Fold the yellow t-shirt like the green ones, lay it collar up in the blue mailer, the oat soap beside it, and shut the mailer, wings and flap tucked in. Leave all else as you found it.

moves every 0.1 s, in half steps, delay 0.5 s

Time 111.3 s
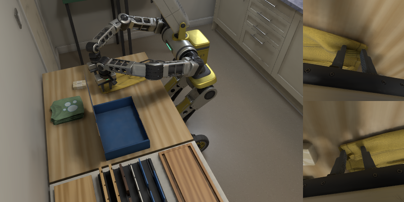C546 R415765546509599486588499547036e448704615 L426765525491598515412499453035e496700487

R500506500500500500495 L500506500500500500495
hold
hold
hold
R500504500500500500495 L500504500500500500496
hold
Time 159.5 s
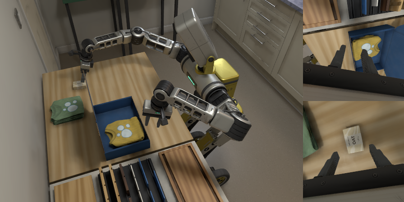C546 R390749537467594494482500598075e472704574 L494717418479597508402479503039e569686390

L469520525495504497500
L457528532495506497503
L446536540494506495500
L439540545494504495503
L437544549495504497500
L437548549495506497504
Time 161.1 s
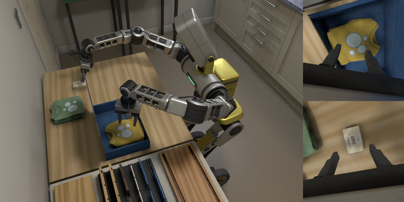C546 R390749537466594494482500598075e472704574 L462742440489599496402489516060e532685410

L491532500
L493526501
L497520501
L498518499
L498514499
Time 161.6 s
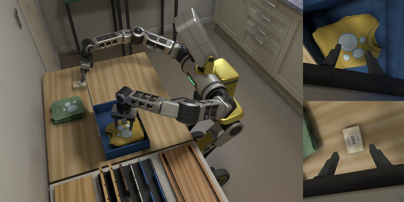C546 R390749537467594494482500598075e472704574 L458753442489599496402489516060e527690411

L500512500
L500510500
L500506500
L498502499
L496500500
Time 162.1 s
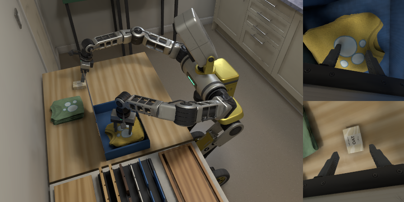C546 R390749537466594494482500598075e472704574 L456760442488599496402489516060e526693411

L492500498
L490500497
L488500496
L488500496
L490500497
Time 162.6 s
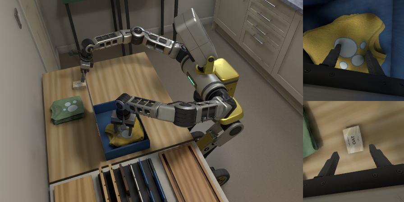C546 R390749537466594494482500598075e472704574 L456761442488599496402489516060e525693411

L495500497
hold
hold
L500504500
L500506500
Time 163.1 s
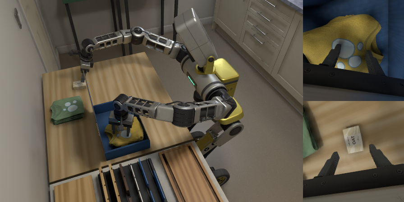C546 R390749537467594494482500598075e472704574 L453761441488599497402489516060e523694412

L498506499
L498506499
L498504499
L494502499
L490502497
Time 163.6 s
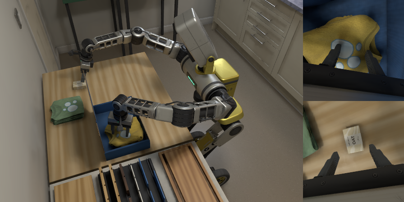C546 R390749537467594494482500598075e472704574 L453762441488599496402489516060e523695412

L490502497
L490500497
L492500498
hold
hold
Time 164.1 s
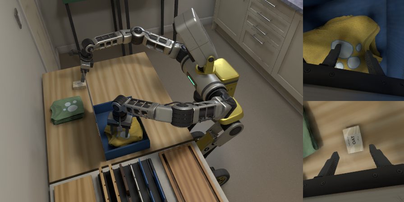C546 R390749537466594494482500598075e472704574 L451763440489599497402489516060e522696412

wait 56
R498506499 L500488500
R494510499 L501470498
R491518500 L503450499
R487524498500498500497 L506436501
R485530499500498500497 L508432502
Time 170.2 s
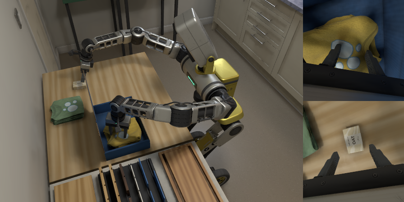C546 R390749537466594494482500598075e472704574 L450763440489599496402489516060e522696413

R483532498 L509436500500500500497
R483532498 L513442493501498503500
R486530497 L522448484502496505496
R488526496 L533452474504494506500
R490522497500498500500 L543452464504494506497
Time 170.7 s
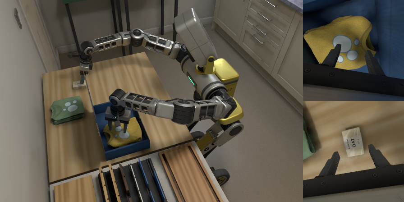C546 R387756537467594493481500598072e471707572 L452747440488599497402489516058e524691414

R492516498 L550450454504494506500e564478458
R494512499499500502497 L555452449504496506497e568482458
R496510500 L557456446504496504500
R497508501502500501495 L556460448504494504496
L550466454504494506500
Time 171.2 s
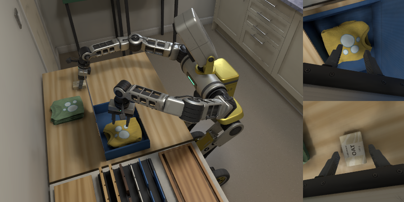C546 R383763537467594493480500598072e469712567 L459734434484599498402484512050e534685408

R500500500500500500494 L543472459504496506497
L531480469502496505500
L519488480503496504500
L507494490503496504500
hold
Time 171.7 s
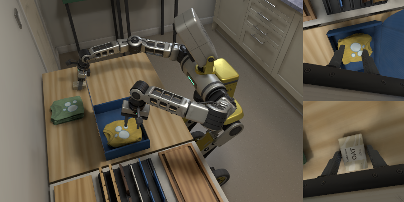C546 R382765536466594493480500598064e468713566 L474722421477597501403477506043e553683397

hold
L499500502
R500500500500500500497
hold
R500500500500500500497
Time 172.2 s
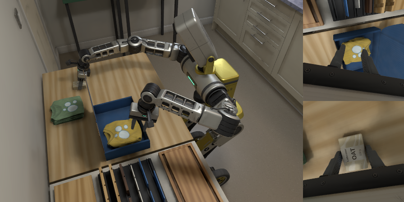C546 R382765536466594493480500598058e468713566 L479719416473596502404473503040e560684393

R500500500500500500497
R500500500500500500497
R500500500500500500497
hold
R500500500500500500497
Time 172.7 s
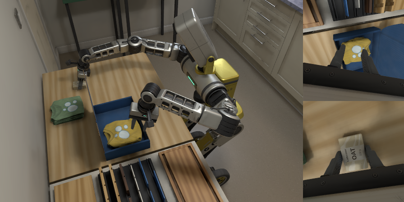C546 R382765536466594493480500598054e468713566 L479719416473596502404473503040e560684393

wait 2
R503490499
R506476501
R511458501
R516446499
R519438498
R521438499e511460510
R522446500
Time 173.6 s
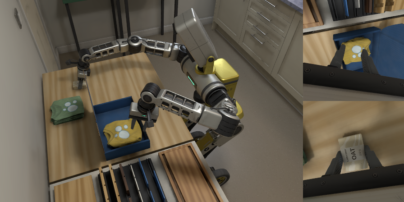C546 R383763536466594493480500598052e469712567 L479719416473596502404473503040e560684393

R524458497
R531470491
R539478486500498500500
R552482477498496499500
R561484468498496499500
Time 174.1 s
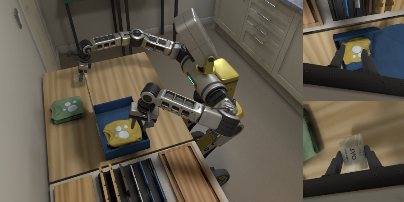C546 R388747536466594493480500598052e472703571 L479719416473596502404473503040e560684393

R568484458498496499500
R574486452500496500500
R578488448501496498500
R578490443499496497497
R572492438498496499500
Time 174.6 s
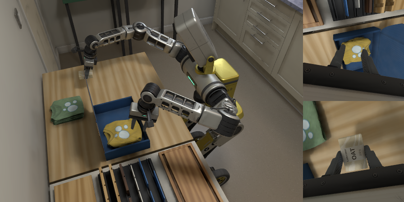C546 R401741531466594492478501598052e476697579 L479719416473596502404473503040e560684393

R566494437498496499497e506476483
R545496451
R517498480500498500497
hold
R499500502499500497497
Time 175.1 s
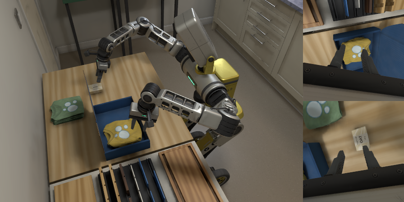C546 R421738516467594490475501597046e480692582 L479719416473596502404473503040e560684393

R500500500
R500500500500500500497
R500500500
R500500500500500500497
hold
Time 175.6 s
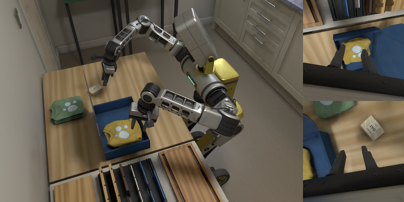C546 R427737510467594489473502596037e480689579 L479719416473596502404473503040e560684393

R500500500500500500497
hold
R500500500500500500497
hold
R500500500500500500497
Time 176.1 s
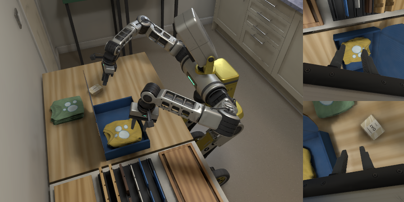C546 R427737510468594489473502596028e480689579 L479719416473596502404473503040e560684393

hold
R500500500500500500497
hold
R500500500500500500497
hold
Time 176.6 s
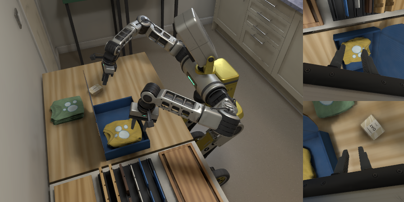C546 R427737510468594489474502596022e480689579 L479719416473596502404473503040e560684393

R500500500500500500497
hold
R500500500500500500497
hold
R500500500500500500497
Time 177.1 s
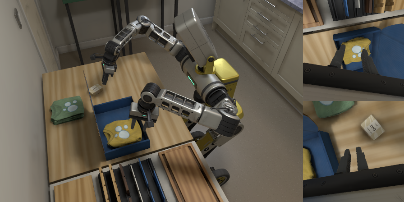C546 R427737510468594489474502596013e480689579 L479719416473596502404473503040e560684393

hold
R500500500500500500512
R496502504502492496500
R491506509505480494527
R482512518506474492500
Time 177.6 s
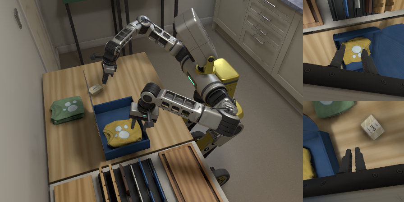C546 R427737510468594489474502596003e480689579 L479719416473596502404473503040e560684393

R475516528505472491515
R467522535505472491500
R461526536506472492515
R460528536507472490500
R463528533507472490514
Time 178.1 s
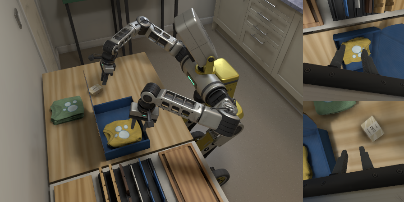C546 R425738512473596489462500592030e479691579 L479719416473596502404473503040e560684393

R470528528506472492500
R478528518506472492500
R484530510504480496500
R487530503503492499500
R491532500
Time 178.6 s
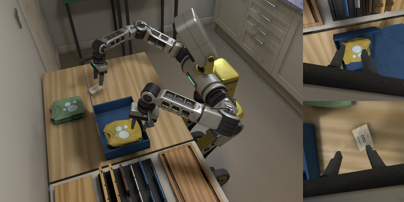C546 R414746523486598489437500577074e475698578 L479719416473596502404473503040e560684393

R494538499
R493538501
R494538499
R494536499
R496532500
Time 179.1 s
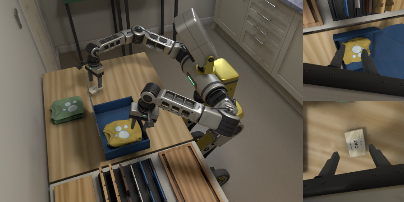C546 R411754524490599490428500569074e472703575 L479719416473596502404473503040e560684393

R497524501
R498516499
R498508499
R500502500
hold
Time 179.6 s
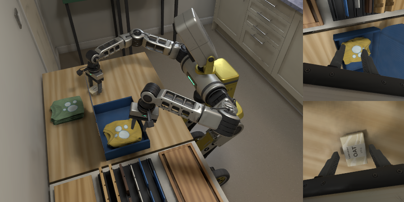C546 R409764524490599490428500569074e471708574 L479719416473596502404473503040e560684393

hold
R500500500500500500493
hold
R500500500500500500493
hold
R500500500500500500493
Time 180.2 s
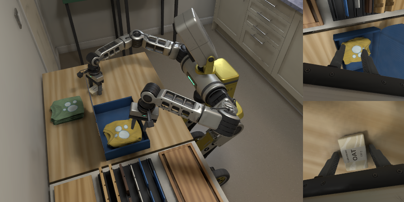C546 R409766524490599490428500569074e471709574 L479719416473596502404473503040e560684393

hold
R500500500500500500493
hold
hold
hold
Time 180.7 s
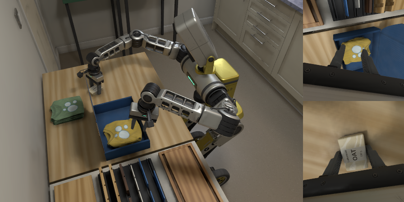C546 R409766524490599490428500569053e471709574 L479719416473596502404473503040e560684393

R500500500500500500493
R500500500500500500504
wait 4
R501496498500502500500
R504492497500504500500
R506486496500504500500
R509484496500506500500
R510480494
R510478494500504500500
R510478494500504500500e506482501
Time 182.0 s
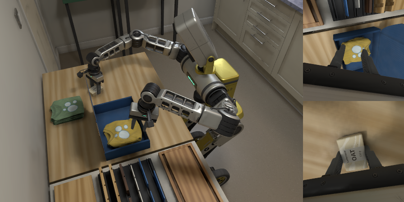C546 R409766524490599490429500570051e471708574 L479719416473596502404473503040e560684393

R509482496500506500500
R507486495
R506492496500504500500
R503496499
hold
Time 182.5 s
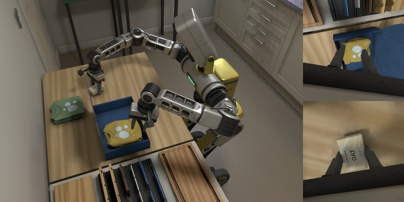C546 R412760523490599491432500574051e472705575 L479719416473596502404473503040e560684393

hold
R500498500
hold
R505496498500504500500
R512490495500510500500
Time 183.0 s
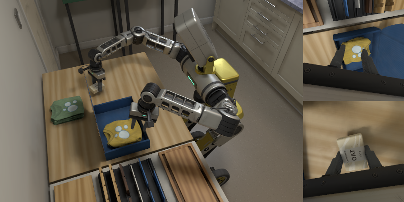C546 R413758522489599491434500576051e472704575 L479719416473596502404473503040e560684393

R520484492500512500500
R528480489500510500500
R534476486500510500500
R539470481500510500500
R542470479498510499500
R544472475499510497500
R540474473501510498500
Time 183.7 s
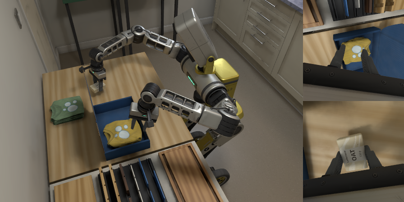C546 R416756521489599492440500580051e474701577 L479719416473596502404473503040e560684393

R538476470500510500500
R531482469500510500500
R527490469500510500500
R522494466500508500500
R516498463500506500500e500486473
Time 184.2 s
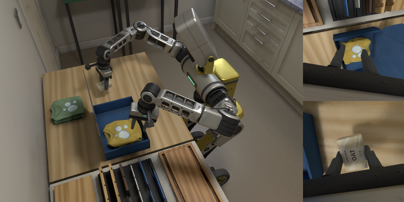C546 R427748515488599493448500585051e476696577 L479719416473596502404473503040e560684393

R516500459500504500500
R518500455500504500500
R520500452500504500500
R519500449500506500500
R519500449
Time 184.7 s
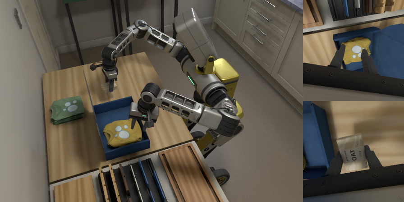C546 R435745506487599494456500590051e476692572 L479719416473596502404473503040e560684393

R518500451498504499500
R518500451498504499500
R517500453499504502500
R517500457499504502500
R515500463500506500500
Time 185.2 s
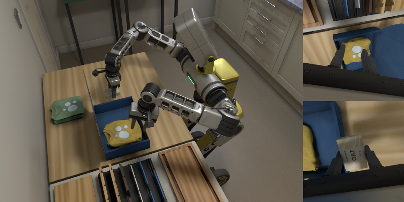C546 R441745492487599495460499592051e476690561 L479719416473596502404473503040e560684393

R512502468
R510502471500504500500
R508500479500504500500
R505502487500504500500
R501506494
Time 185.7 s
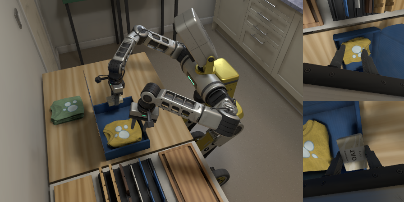C546 R445745481487599495463500593051e476690551 L479719416473596502404473503040e560684393

R501512498500502500500
R501520498
R500526500
R500532500
R500536500e496508498
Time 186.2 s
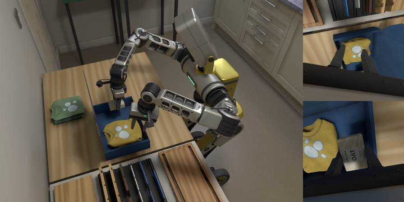C546 R447746475487599496467500594051e477690546 L479719416473596502404473503040e560684393

R501538498
R501534498
R500530500
R500526500
R500520500
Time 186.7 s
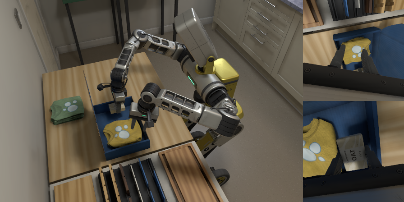C546 R447753474487599496468500595051e475693546 L479719416473596502404473503040e560684393

R500516500
R500514500
R500512500
R500508500
R500506500
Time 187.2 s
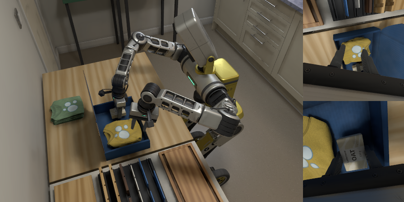C546 R447762474487599496468500595051e474696545 L479719416473596502404473503040e560684393

hold
hold
hold
hold
R500500500
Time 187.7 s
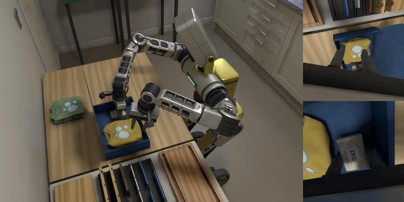C546 R447765474487599496468500595051e473697545 L479719416473596502404473503040e560684393

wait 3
R500502500500500500513
hold
R500500500
hold
R500498500
R502490501
R502480501
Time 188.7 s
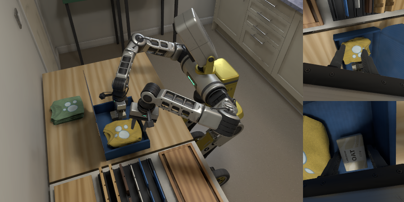C546 R447765474487599496468500595064e473697545 L479719416473596502404473503040e560684393

R501466503
R503456504
R504450504
R505448503500500500496
R507444508500506500500
R511440514497512501497
R516434522496512503500
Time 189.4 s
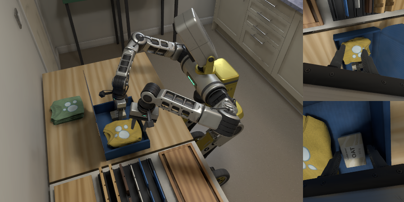C546 R448760475487599496468500595064e475694546 L479719416473596502404473503040e560684393

R520430526497512501496
R522430527497514501500e524462528
R520438526497514501497e523464525
R516454522497514501500
R509470513497512501500
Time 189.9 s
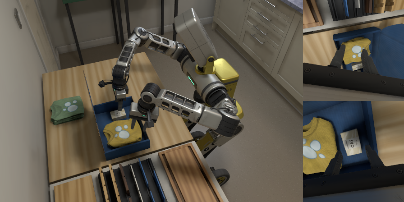C546 R450742478485599495474501597057e478687550 L479719416473596502404473503040e560684393

R505486507500508500500
hold
R500500500
hold
R498500499500498500500 L500500500500502500500
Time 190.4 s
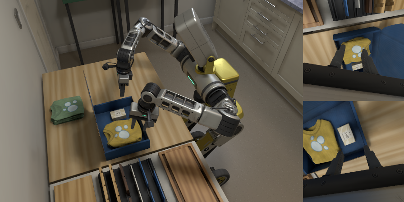C546 R455728484484598494486504599050e483679557 L479719416473596502404473503040e560684393

R498498499499490502500 L500498500497514501500
R498496499499482502500 L500498500494528504503
R499494502499478502500 L498496499494534504500
R497492501499478502500 L498494499494534504500
R495488502498476504500 L499492497492534503500
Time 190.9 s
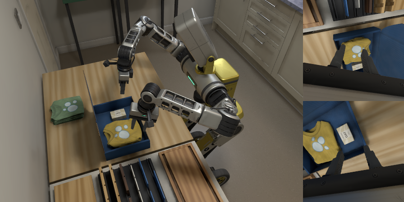C546 R455727484484598494487504599050e483679557 L479719416473596502404473505040e560684393

R494484504498476504500 L497490496492534503500
R496482504499478502500 L496488496493534505500
R496480504501478503500 L496488496493534505503
R493480505500478504500 L496486496491532504500
R490478506498478504503 L496486496491532504505
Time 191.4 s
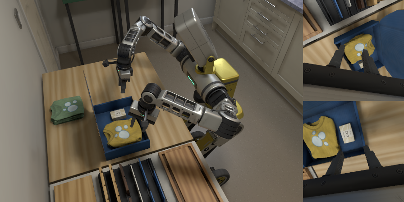C546 R454724485483598489466504594050e482680559 L478718415472596505411472536043e560686392

R490476506498478504500 L496484496491534504500
R492476507500478504500 L496484494491534504500
R491476509500478504500 L495484493491534504500
R489474508500478504500 L495484493493532505500
R488476505500478504500 L495484493493532505500e498496504
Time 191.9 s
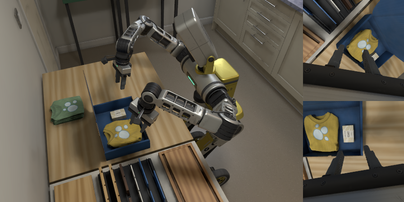C546 R453719486483597485448504585053e482680562 L477714414469595506427472562048e559687391

R488476505499478506500 L495484493491534504503
R489476508499478506500 L492482494490534506500
R488476510498478504500 L492484494490532506500
R487478507500478504500 L492486494490532506500
R487482507499480506500 L492486494490534506503
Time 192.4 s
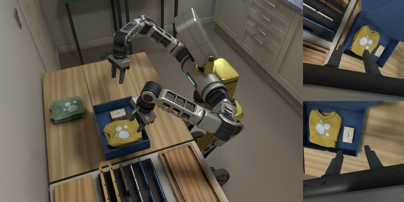C546 R450712488482597481431501572053e482681563 L476710412468594509452475584048e558687391

R488484505499478506500 L492488494490534506500
R487484507499478506503 L492488494492532507500
R487488507499478506500 L492490494492532507500
R487490504499478506500 L490492493490532506500
R484492505499478506500 L488494492490532506500
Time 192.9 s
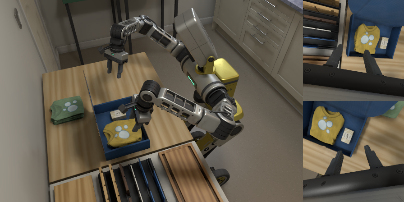C546 R447706490482595477417498556053e482681565 L474705411466593511482482597054e556687392

R484494505501480507500 L486492493490532506503
R479494505501480507500 L484492492489532508500
R476492503499478506500 L480494490489534508500
R474494503498478508500 L477494488489532508500
R472494502500478509500 L475494487489532508500
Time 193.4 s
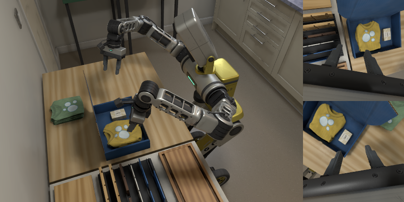C546 R443703491482594472407493537056e481682566 L471703409464592514514491599054e553688393

R470494503500478509500 L473494486489532508500
R466494501500480509500 L471494486489532508500
R466496501500480509500 L471496486489532508500
R466496501501478507503 L471496486488532510500
R466494501500478509500 L471494486488532510500
